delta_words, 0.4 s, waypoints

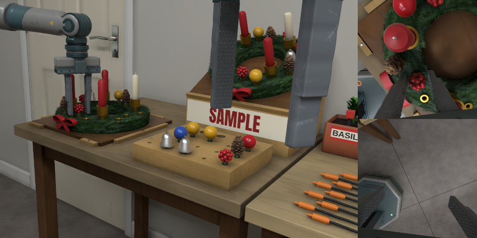R 80 89 362, 0 100 0, 38 0 -92, 128. L -301 293 1125, 0 100 -1, 88 0 48, 42. Base. Camera 358, 1 26 96, 100 -4 0

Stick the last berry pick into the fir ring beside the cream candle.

R near 1 L right 7 up 60 near 28 B500501500
